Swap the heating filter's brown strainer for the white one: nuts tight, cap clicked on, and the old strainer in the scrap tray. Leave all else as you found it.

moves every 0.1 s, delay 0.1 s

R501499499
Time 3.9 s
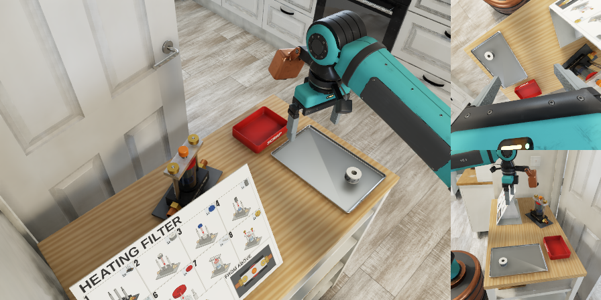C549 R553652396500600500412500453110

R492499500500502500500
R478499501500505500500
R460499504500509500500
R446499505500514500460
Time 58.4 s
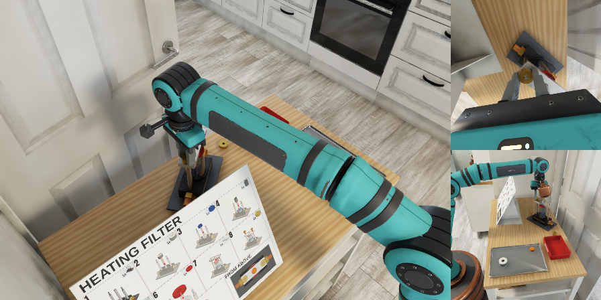C549 R478681396500600500426500568027

R502498499500428500500
R501498500499428500500
R501498500499428500500
R501498500500428500500
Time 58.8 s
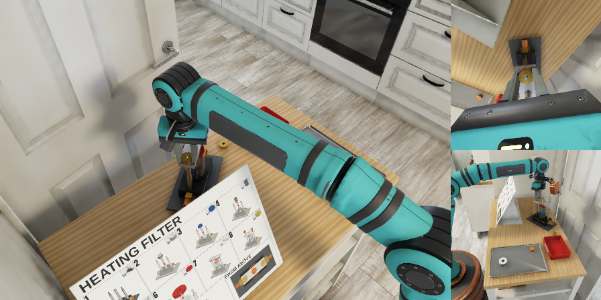C549 R478681396500600501400500494027

R501498500500428500500
R501498499500428500500
R501498499500428500500
R501498499500428500500
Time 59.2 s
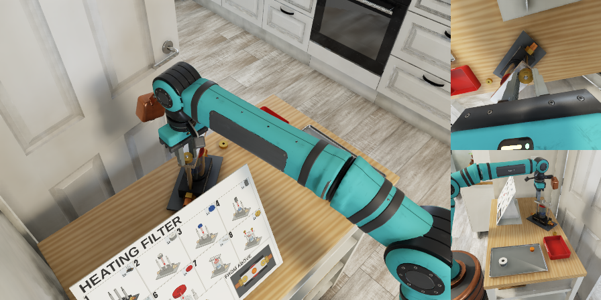C549 R479681396500600500435500424027

R501498499500429500500
R501498499499429500500
R501498499499429500500
R501498499499428500500
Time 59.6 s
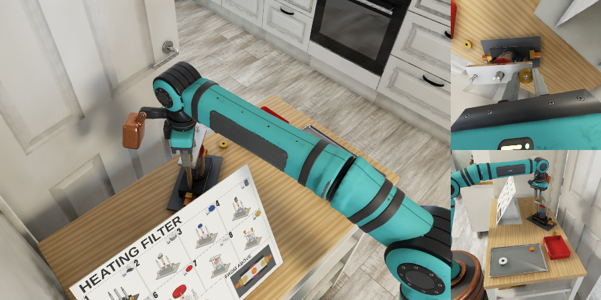C549 R479681397500600500509500400027

R501498499499428500500
R501498499500428500500
R501498499500429500500
R501498499500429500500
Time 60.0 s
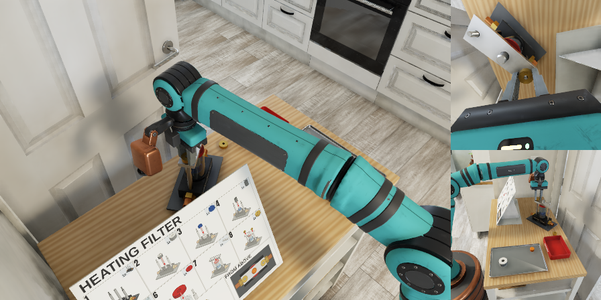C549 R479681397500600500578500438027

R501498499500429500500
R501498499500432500500
R501498499500450500500
R501498498500472500511
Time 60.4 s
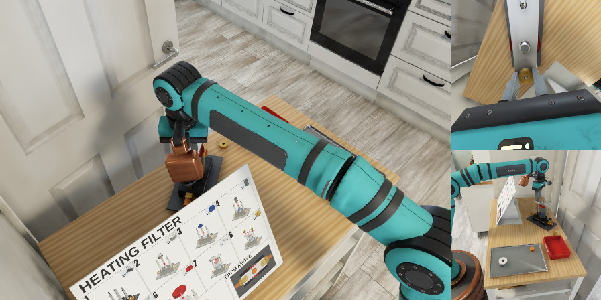C549 R478681397500600500599500512027

hold
hold
hold
hold
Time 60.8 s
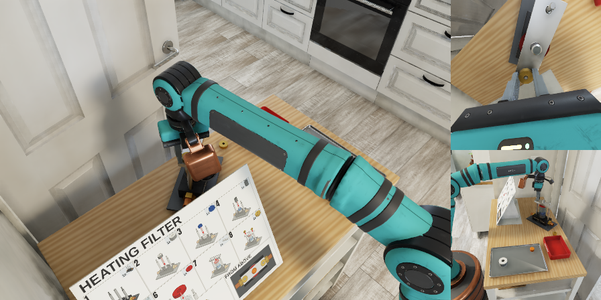C549 R478681397500600500593500536027

hold
hold
R502499500
R502499501500504500500
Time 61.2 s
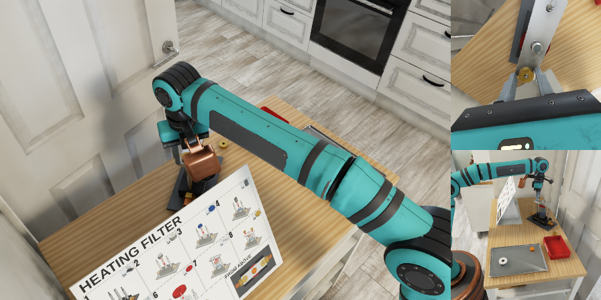C549 R478681396500600500593500536038

R502499500500523500500
R501499500500545500500
R501499499500563500500
R501498499500570500500
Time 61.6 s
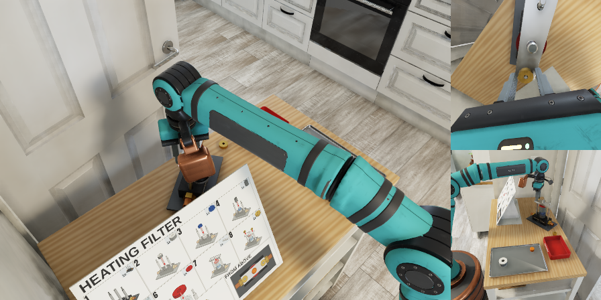C549 R478681396500600500599500517038

R502498500500572500500
R502498500500573500500
R502499500500573500500
R501499499500573500500
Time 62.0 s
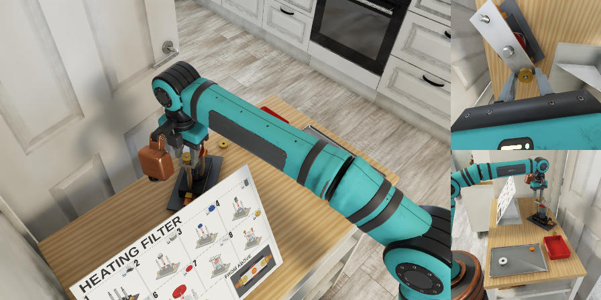C549 R478681396500600500581500442038

R501498499500573501500
R501498499501573501500
R502498500501572500500
R502498500501572500500
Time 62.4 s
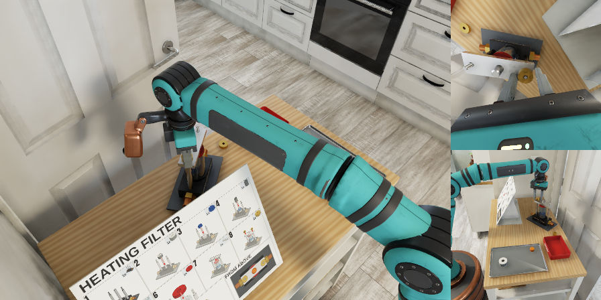C549 R478681396500600500513500401038

R502499500500572500500
R501499500500573500500
R501499499500573500500
R501498499501573500500
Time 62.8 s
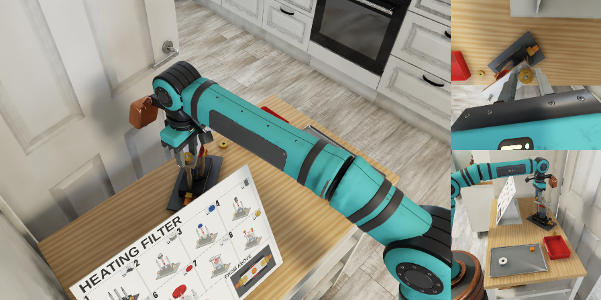C549 R479681397500600500437500422038

R501498499501573500500
R502498499501573500500
R502499500500573500500
R502499500500572500500
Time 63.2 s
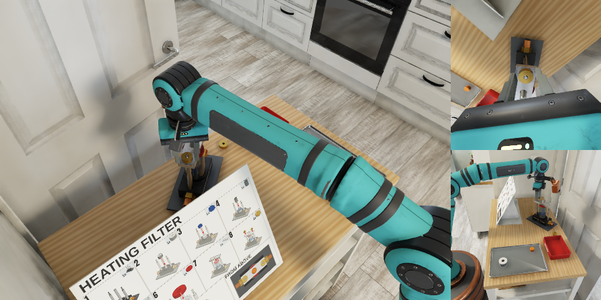C549 R478681396500600500400500493038

R501498500500572499500
R501498499500572499500
R501498499500573499500
R501499500500573500500
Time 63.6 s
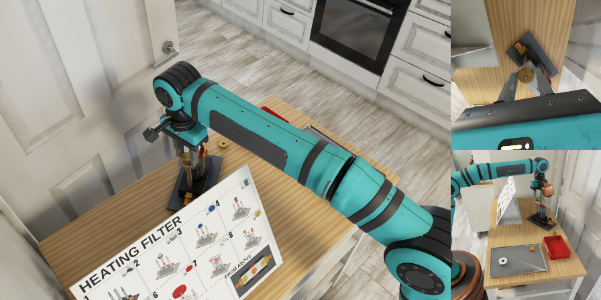C549 R479681397500600500420500560038

R502499500500573500500
R501499500500573500500
R501498499500563500500
R501498499500546500500
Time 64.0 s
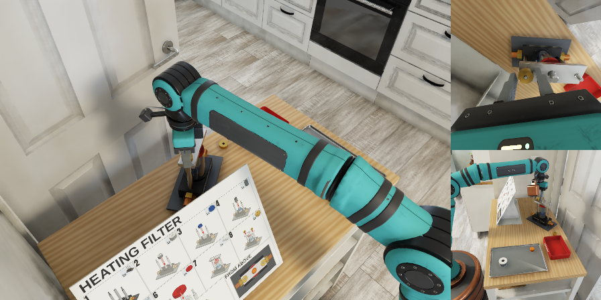C549 R479681397500600500499500600038

R502498500500527500500
R502499500500513500500
hold
hold
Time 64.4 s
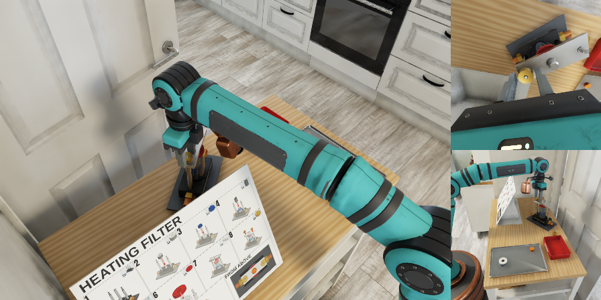C549 R479681397500600500540500592038

hold
R501498499500500500462
hold
hold
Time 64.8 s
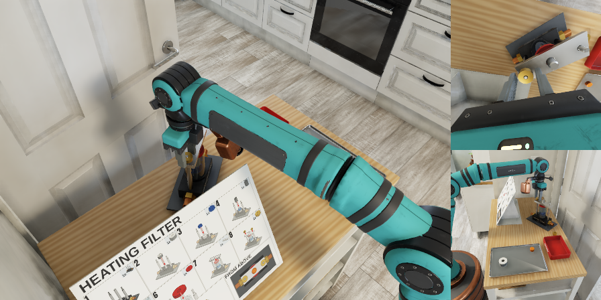C549 R479681397500600500541500591030

hold
hold
R501498500500486500500
R501498500499464500500
R501498500499444500500
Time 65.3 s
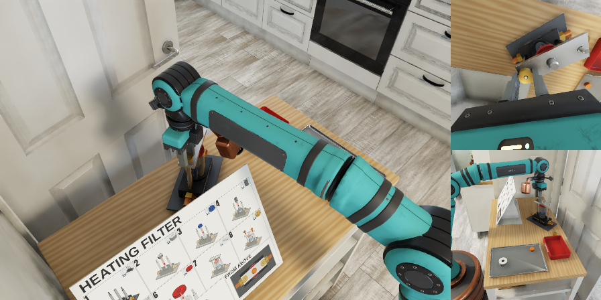C549 R479681397500600500536500593027

R501498500499432500500
R501498500500429500500
R501498499500428501500
R501498499499428501500
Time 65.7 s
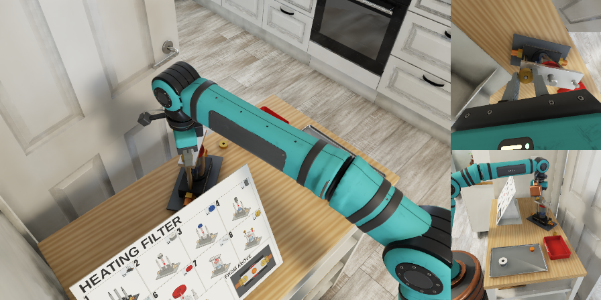C549 R479681397501600500465500593027

R501498499499428500500
R501498499499428500500
R501498499499428500500
R501498499499428500500
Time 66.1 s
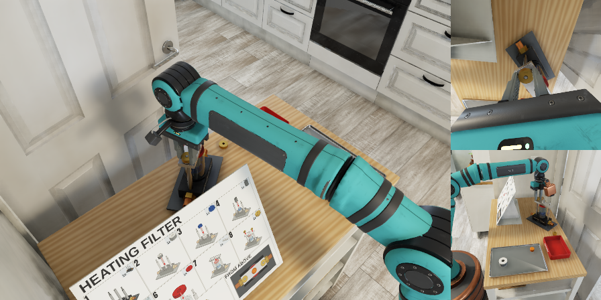C549 R478681397500600501408500539027

R502498499499428500500
R502498499499428500500
R502498499499428500500
R502498499499428500500
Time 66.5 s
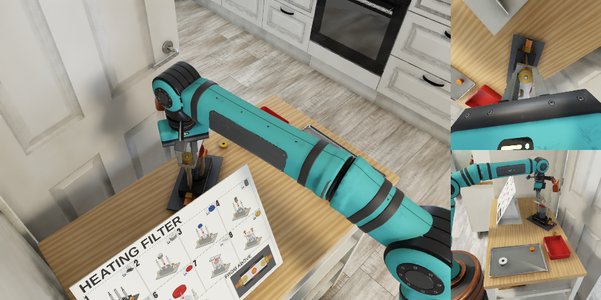C549 R478681397500600501408500460027

R502498499499428500500
R502498499499428500500
R502498499499428500500
R502498499499428500500
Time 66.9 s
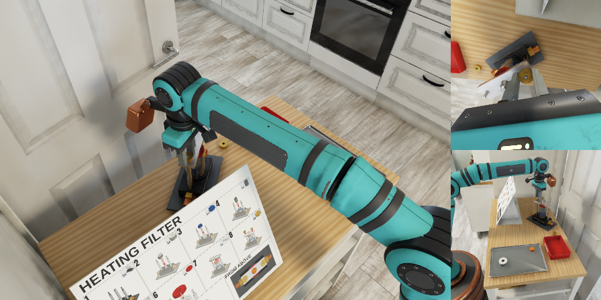C549 R478681397500600501465500406027

R502498499500428500500
R502498499500428500500
R502498499500429499500
R502498499500429499500
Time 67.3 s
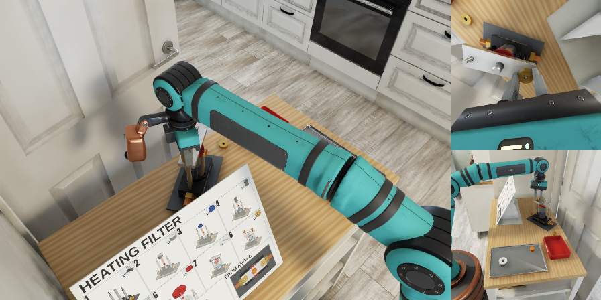C549 R478681397499600500544501410027

R502498499500428499500
R502498500500428500500
R502498500500428500500
R502498500500428500500
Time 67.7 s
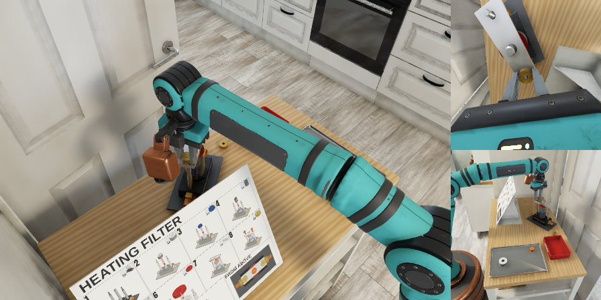C549 R478681397499600500595500469027

R502498500500436500500
R501498499500457500500
R501498499500479500511
hold
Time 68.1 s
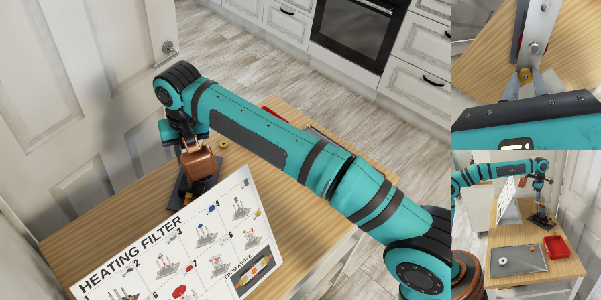C549 R478681397500600500594500533027

hold
hold
R502499500500508500500
R502499500500529500500
R502499500500551500500
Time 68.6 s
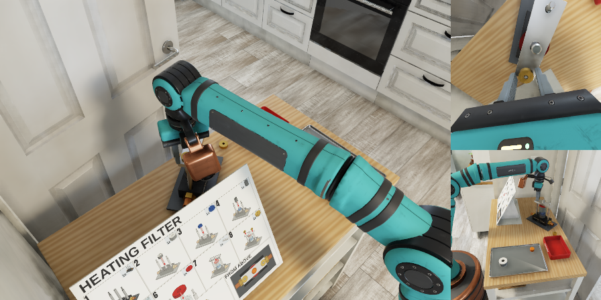C549 R478681396500600500594500534038

R501498500500566500500
R501498500500571500500
R501498500500572500500
R502499499500573500500
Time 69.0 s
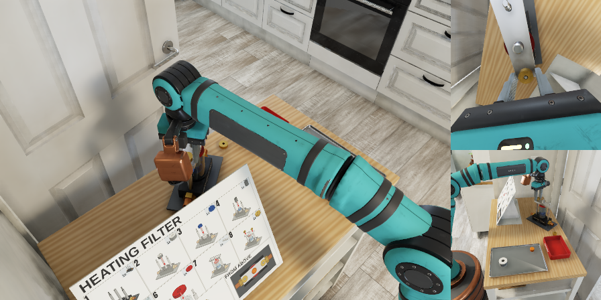C549 R478681397500600500596500473038

R502499499500573500500
R502498499500573500500
R501498500501573500500
R501498500501573500500
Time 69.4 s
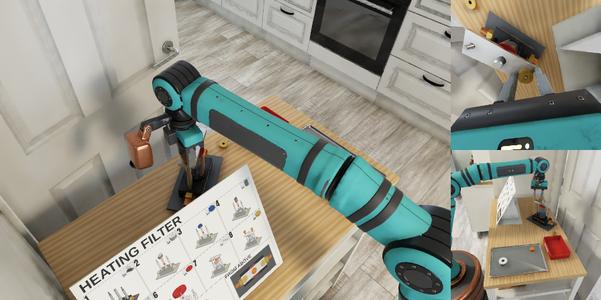C549 R479681397500600499546499411038

R501499499501573500500
R501498499501572500500
R502498499501572500500
R501498500501572500500
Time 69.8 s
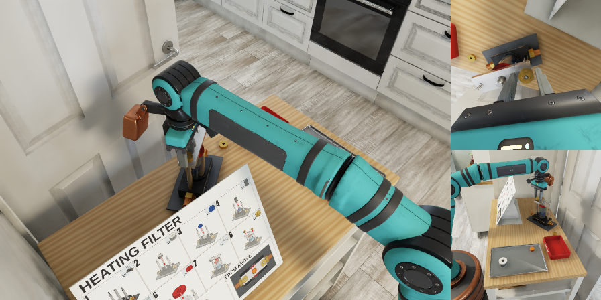C549 R478681397500600500467500406038

R502499500500573500500
R501499500500573500500
R501499499500573500500
R501498499501573500500
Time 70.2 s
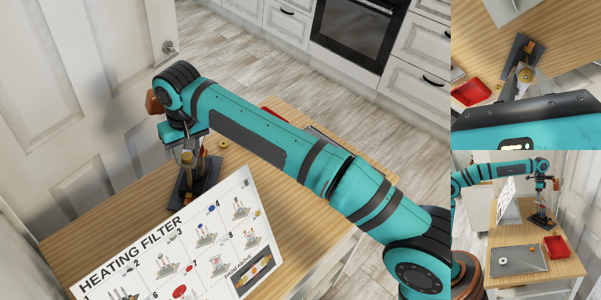C549 R479681397500600500409500459038

R501498499501573500500
R502498499501573500500
R502499500500573500500
R501499500500572500500
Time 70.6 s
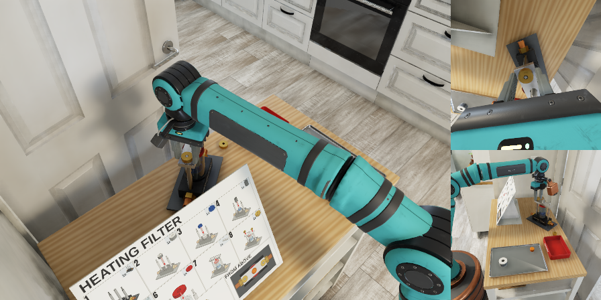C549 R478681397500600500408500539038

R501499500500572500500
R501498500500572499500
R501498499500573500500
R501498499500571500500
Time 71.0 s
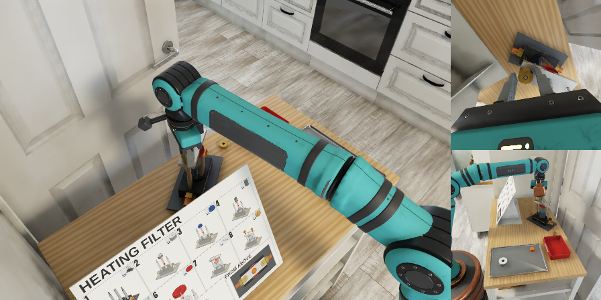C549 R478681397500600500465500594038

R502499499500558500500
R502499500499541500500
R502499500499523500500
hold
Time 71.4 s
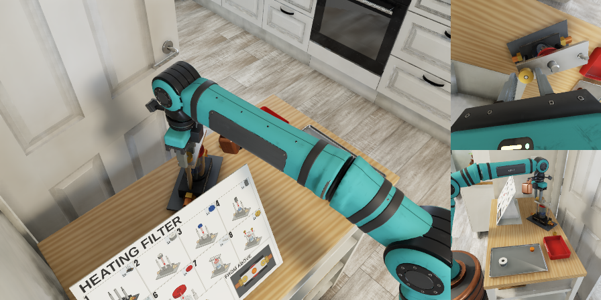C549 R478681396500600500533499595038

hold
hold
hold
R501498500500500500462
hold
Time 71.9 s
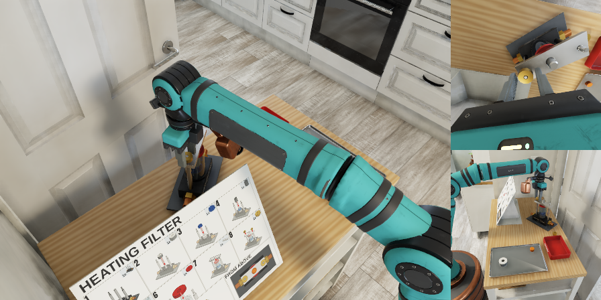C549 R479681397500600500541500591038

hold
hold
R501498500500497500500
R501498500500480500500
R501498500500458500500
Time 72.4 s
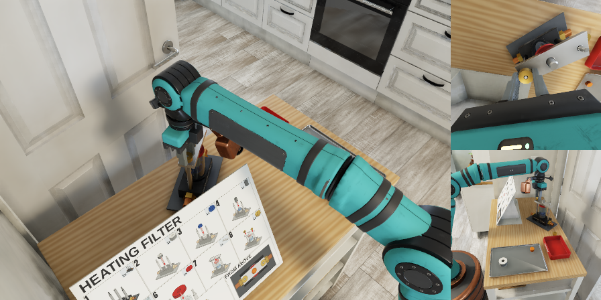C549 R478681397500600500541500591027

R501498500500439500500
R501498500500431500500
R501498500500428500500
R501498500500428500500
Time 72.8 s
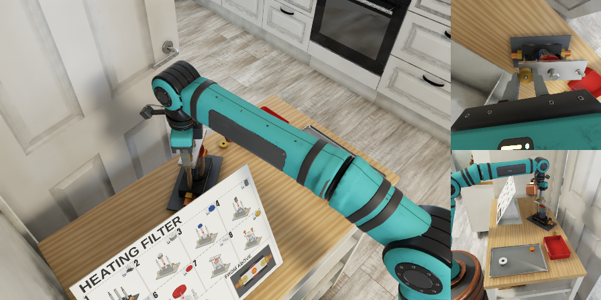C549 R478681397501600500488500599027

R501498500500427500500
R501498500500427500500
R501498500500427501500
R501498500500428500500
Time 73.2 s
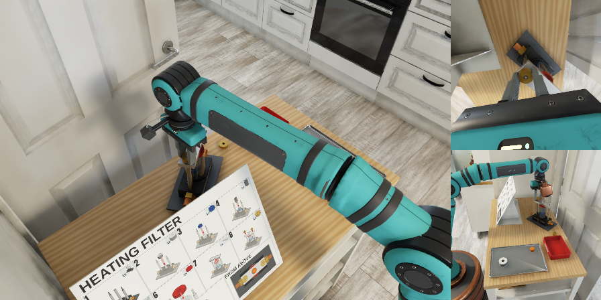C549 R478681397501600500420500560027

R501498500499428500500
R501498500499428500500
R501498500499428500500
R501498500500428501500
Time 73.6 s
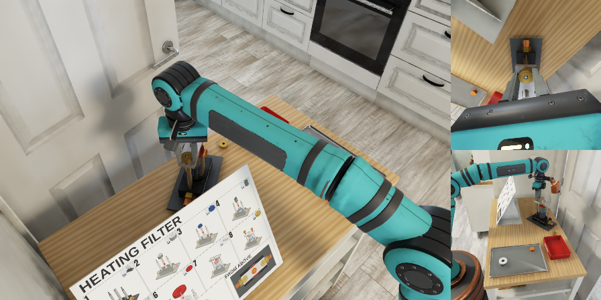C549 R478681397500600500401501484027

R501498500500428501500
R501498500500428501500
R501498500499428500500
R501498500499428500500
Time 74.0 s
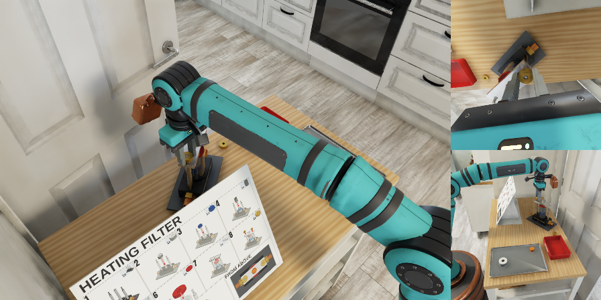C549 R478681397500600501444501417027

R501498500499428500500
R501498500499428500500
R501498500499428500500
R501498500499428500500
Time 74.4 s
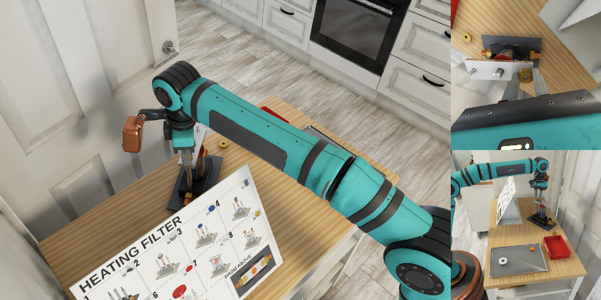C549 R478681397500600501520501402027

R501498500499428500500
R501498500499428500500
R501498500499428500500
R501498500499428500500
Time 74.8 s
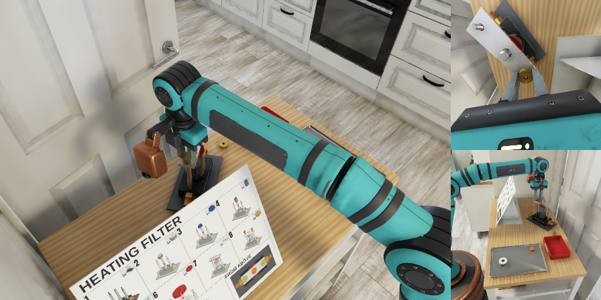C549 R478681397500600500585501447027

R501498500500428500500
R501498500500442500500
R501498500500464500511
hold
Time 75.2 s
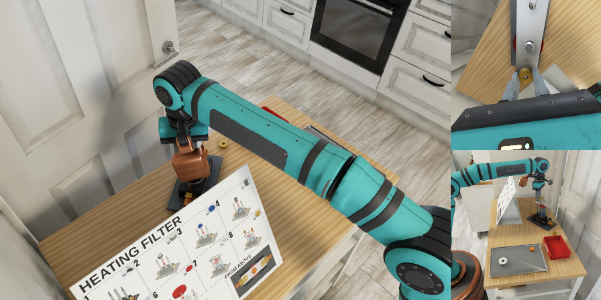C549 R478681397500600500597501522027

hold
R502498499500513500500
R502498499500536500500
R502499499500557500500
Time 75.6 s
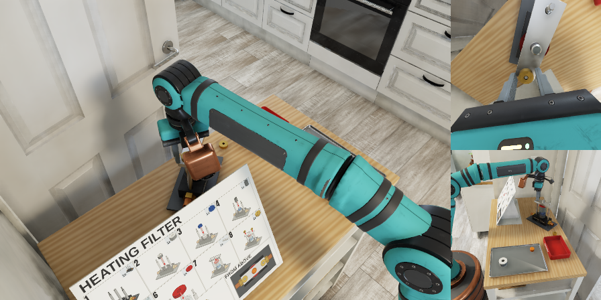C549 R478681397500600500594500533038

R501499499500568500500
R501499500500572500500
R501498500500573500500
R502498500500573500500
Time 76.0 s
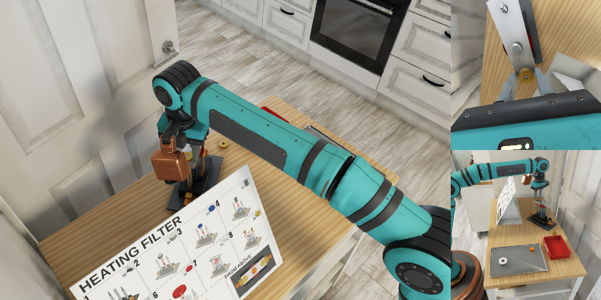C549 R478681397500600500595500467038

R502498499500573500500
R502498499500573500500
R501499499501573500500
R501499500501573500500
